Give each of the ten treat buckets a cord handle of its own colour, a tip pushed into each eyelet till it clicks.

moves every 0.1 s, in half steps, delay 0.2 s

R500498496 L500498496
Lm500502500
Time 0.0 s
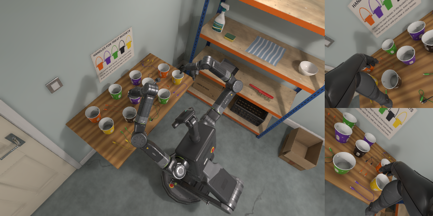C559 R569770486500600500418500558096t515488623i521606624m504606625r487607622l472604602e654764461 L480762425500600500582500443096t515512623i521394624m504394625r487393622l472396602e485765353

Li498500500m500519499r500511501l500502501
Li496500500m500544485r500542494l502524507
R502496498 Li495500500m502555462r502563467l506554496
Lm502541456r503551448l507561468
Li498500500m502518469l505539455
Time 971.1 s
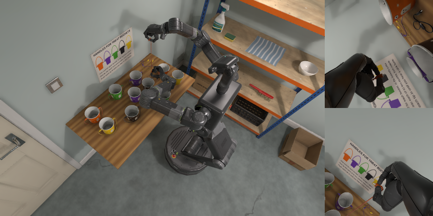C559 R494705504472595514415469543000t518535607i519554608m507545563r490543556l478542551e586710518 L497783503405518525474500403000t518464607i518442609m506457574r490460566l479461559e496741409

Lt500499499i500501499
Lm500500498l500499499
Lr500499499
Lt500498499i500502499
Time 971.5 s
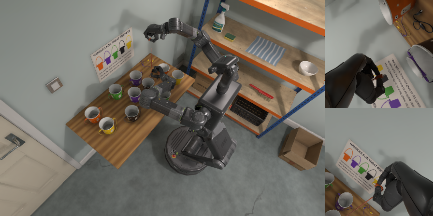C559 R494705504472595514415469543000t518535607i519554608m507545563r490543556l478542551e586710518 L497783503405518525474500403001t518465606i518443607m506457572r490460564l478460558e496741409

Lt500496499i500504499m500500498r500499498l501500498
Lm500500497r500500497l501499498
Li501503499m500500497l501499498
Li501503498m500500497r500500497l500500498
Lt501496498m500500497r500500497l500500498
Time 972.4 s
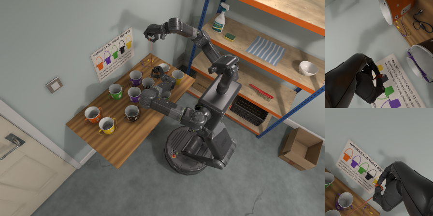C559 R494705504472595514415469543000t518535607i519554608m507545563r490543556l478542551e586710518 L497783503405518525474500403000t518464606i519444607m506457566r490459559l479460553e496741409

R512514510 L504496498500500498500t501487493i502512493m500499498r500499499l500499499
R518522518498500498500 L504494498t502487493r500499499
R524530524496498498500 L504494500502500496500i500512493r500499498l500499498
R530536527496498498500 L506494500504498494500t503487493m500500499
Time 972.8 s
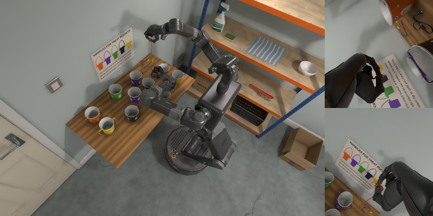C559 R495707505472595514415469542000t518535607i519554608m507545563r490543556l478542551e587712520 L498783503405519525474500403000t517463605i520445607m506455564r490458558l478459553e496741409

R533542531496498496500 L508492500504496490500r500499499
R535542531496498496500 L510490498506496486500
R535542531496496496500 L512490498508494482500
R535542531496496496500 L512488498510492478500
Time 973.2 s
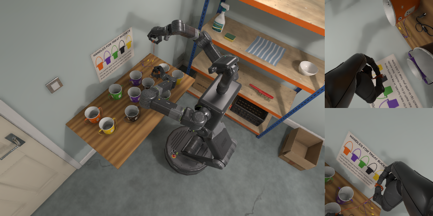C559 R501715511474596511414472542000t518535607i519554608m507545563r490543556l478542551e592718527 L499782503406524524476504403000t517463606i520445607m506455563r490457556l478458551e496741409

R535540529494496496500 L512488500512492476500
R535540529494498496500 L512488500512492474500
R535542529496498496500e542528527 L512488500512492474500e500504500
R535540529496498496500 L512488500512492474500e500502500
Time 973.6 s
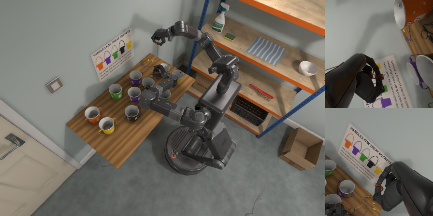C559 R508724517476597507412475541000t518535607i519554608m507545563r490543556l478542551e599725534 L501780503409536522482514403000t517463606i520445607m506455563r490457556l478458551e495742408

R535540531494496496500 L512486500512492474500
R535540531494496496500 L512488500512492474500
R535542531496498494500 L512490502514492472500
R533540531496498496500 L512492504514492472500
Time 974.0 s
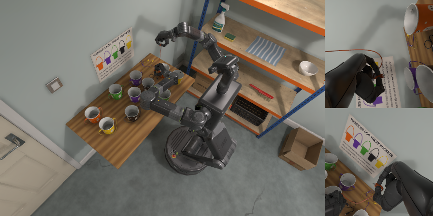C559 R514732524478598503411479540000t518535607i519554608m507545563r490543556l478542551e607731539 L504779503416551520491524403000t517463606i520445607m506455563r490457556l478458551e495743408

R533540529494496496500 L510494508513490470500
R533540531494496496500 L510496510513490470500
R533540531494496494500 L512498514513490470500e504514508
R531540533494498496500 L512498516513490468500
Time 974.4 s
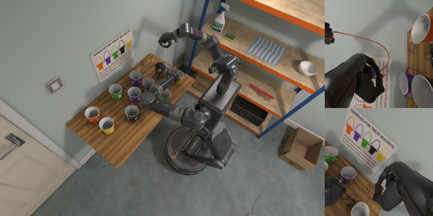C559 R521741530481598499409483539000t518535607i519554608m507545563r490543556l478542551e616737543 L506778505427565521503533406000t517463606i520445607m506455563r490457556l478458551e495746408

R531540533494498496500 L512498516513490468500
R531540533494496496500 L510500514513490468500
R531540533496496494500 L508500514515492468500
R531540533496496494500 L510500514515492468500
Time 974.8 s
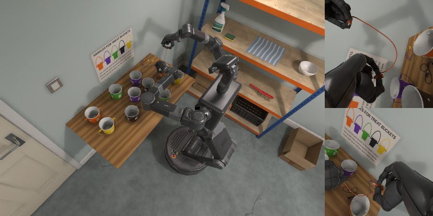C559 R527750537484599495408487538000t518535607i519554608m507545563r490543556l478542551e624742545 L509779509441578522517539410000t517463606i520445607m506455563r490457556l478458551e496750410

R531540531494496496500 L510500514515490470500
R533540531494498496500 L512500516513490470500
R533542529494498496500 L516500516513490470500e508516512
R532542527496498496500 L518498516514492472500
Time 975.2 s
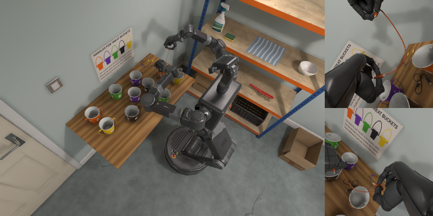C559 R534759545488599490407492536000t518535607i519554608m507545563r490543556l478542551e633748546 L512780513460587528534543416000t517463606i520445607m506455563r490457556l478458551e498756411

R532542525496496496500 L522498516512492474500
R534542523496496496500e544510497 L526498516512494476500t504487493
R534544521496498496500 L530496517510494476500
R536546521496498496500 L530496517510492478500
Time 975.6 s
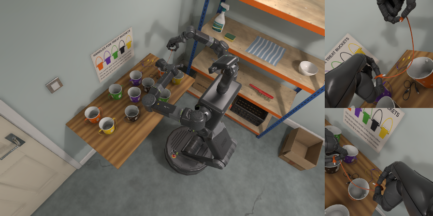C559 R541768551491599486406496534000t518535607i519554608m507545563r490543556l478542551e641751545 L517780517475591534546542422000t518463606i520445607m506455563r490457556l478458551e500759413

R534544519496498496500 L528496516510492478500
R530538517496498498500 L524496514510494482500
R522528512 L520496510508496486500
R516518508498498498500 L514498506506498490500
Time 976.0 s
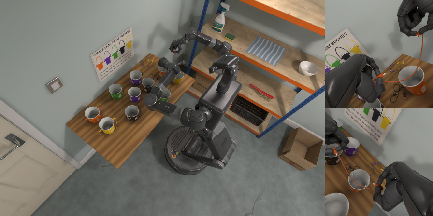C559 R547776555493598484406499533000t518535607i519554608m507545563r490543556l478542551e646752545 L522780520485591538555539426000t520463606i520445607m506455563r490457556l478458551e502762416

R508508504 L508498502502498494500
R504502500
hold
hold
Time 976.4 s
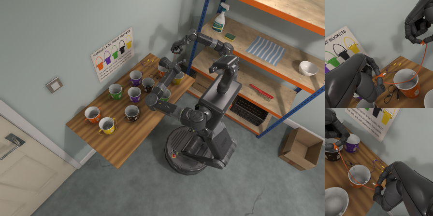C559 R550780557494598482405500532000t518535607i519554608m507545563r490543556l478542551e650754544 L525780522491591540559538428000t520463606i520445608m506455563r490457556l478458551e504764418

hold
hold
hold
hold
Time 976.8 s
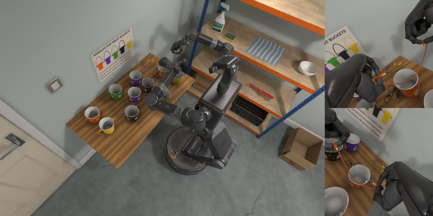C559 R550780557494598482405500532000t518535607i519554608m507545563r490543556l478542551e650754544 L525780522491591540559537428000t520463606i520445608m506455563r490457556l478458551e504764418

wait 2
R500500498 L500500496
R500512498500504500500 L500512496500494500500
R502528496500510500500 L502530494498488502500
R504556494502518500500 L504558492496478502500e518524518
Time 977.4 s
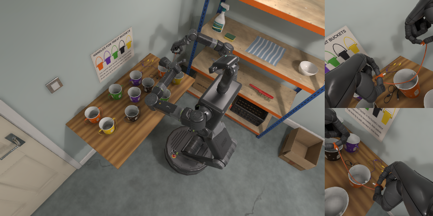C559 R550781557494598482405500532000t518535607i519554608m507545563r490543556l478542551e650754544 L525780522490591540559538428000t520463606i520445608m506455563r490457556l478458551e504765418

R504576496502524500500 L502580492496470504500e526534522
R498590498502526500500 L496592496494468506500e534542525
R488584504502526500500 L490588502494470506500e538540525
R472574510502522500500 L476576514496474504500e536530525
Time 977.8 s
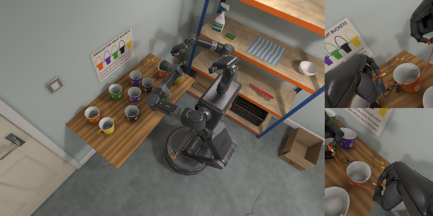C559 R550791557493598484409500542000t518535607i519554608m507545563r490543556l478542551e652757543 L525791521484592536567537436000t520463606i520445608m506455563r490457556l478458551e507769421

R458558519500516500500 L464560525498480502500e526506526
R452548523500512500500 L459548531500486500500e516488526
R454540521502508500500 L461540531500492500500e514490522
R464536515502504500500 L470534523500496500500e516502516
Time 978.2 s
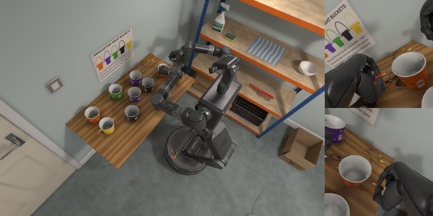C559 R544807560490598485417500556000t518535607i519554608m507545563r490543556l478542551e646763543 L519808525475592529577537449000t520463606i520445608m506455563r490457556l478458551e514773427

R476532510 L480532514e514510508
R488530504 L490530506e512512504
R496528500 L496528500502500500500e510514502
R500520498 L500520498e508510502
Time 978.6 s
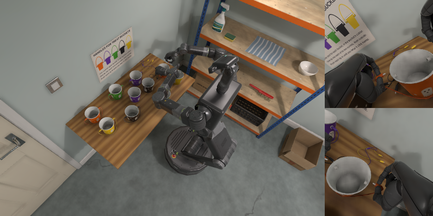C559 R538814563490598486418500558000t518535607i519554608m507545563r490543556l478542551e640766543 L514815529475592529579537451000t520463606i520445608m506455563r490457556l478458551e516774429

R500512498t502514493i503486489 L500514498
R500504496
hold
hold
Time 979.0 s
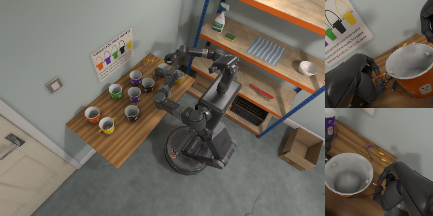C559 R537819564490598486418500558000t518535607i519554608m507545563r490543556l478542551e639768542 L513820530475592529579537451000t520463606i520445608m506455563r490457556l478458551e518776429

hold
L500498496
Lt501488494i502513492
L500498496
hold
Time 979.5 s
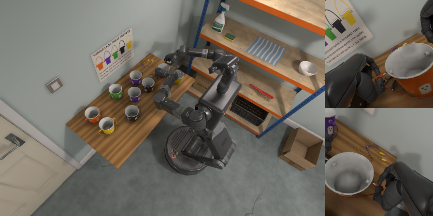C559 R537819564490598486418500558000t518535607i519554608m507545563r490543556l478542551e640768542 L513820530475592529579537451000t520463606i520445608m506455563r490457556l478458551e518776428

hold
hold
hold
R500500496 L504498502498502502500
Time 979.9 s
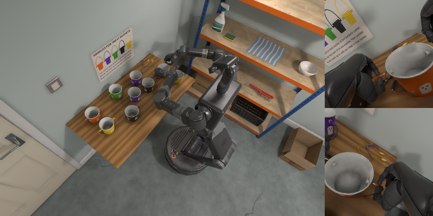C559 R537819564490598486418500558000t518535607i519554608m507545563r490543556l478542551e640768542 L513820529475592529579537451000t520463606i519445608m506455563r490457556l478458551e518776428

R498502494 L508498506
R498502492 L508496508
R498500492 L508496506
R498498492 L506496504
hold
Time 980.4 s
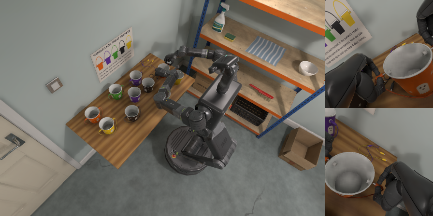C559 R537820563490598486418500558000t518535607i519554608m507545563r490543556l478542551e639769542 L514820531474592528578537450000t520463606i519445608m506455563r490457556l478458551e519776430

R498496494
R496496492 L500498498
R496496492
R498498494
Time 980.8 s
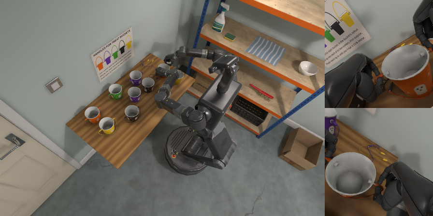C559 R536820562490598486418500558000t518535607i519554608m507545563r490543556l478542551e639769542 L515820532474592528578537450000t520463606i519445608m506455563r490457556l478458551e520776430

R498498494
hold
R500496496 L500498496
R502496498 L498498494t500488494i503512491
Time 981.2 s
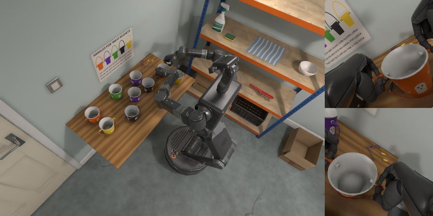C559 R536820562490599486418500558000t518535607i519554608m507545563r490543556l478542551e638769542 L515820532474592528578537450000t520463606i519445608m506455563r490457556l478458551e520776430

L498502494
L498502494
hold
hold
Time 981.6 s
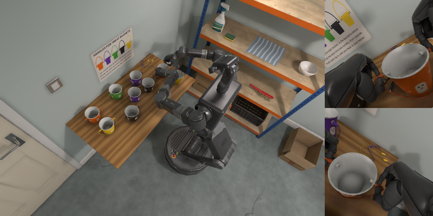C559 R536820561490598486418500558000t518535607i519554608m507545563r490543556l478542551e639769542 L515820531474592529578537450000t519463606i519445608m506455563r490457556l478458551e519776430

L500498498
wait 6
R502498502 L500496496
R502498504500498500500
R498496506502494500500 L500496494
